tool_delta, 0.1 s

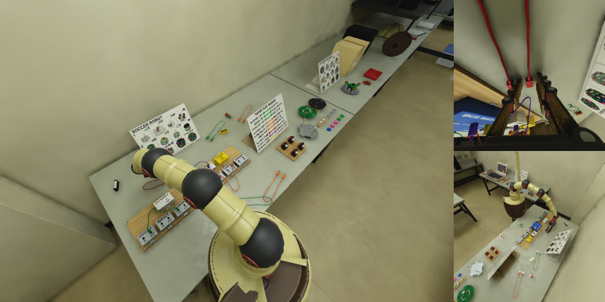R -358 1056 613, 42 83 35, -39 -18 90, 31. Base. Camera 1082, 0 80 61, 100 -1 0

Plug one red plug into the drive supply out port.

R500500500500500500469 B500500500
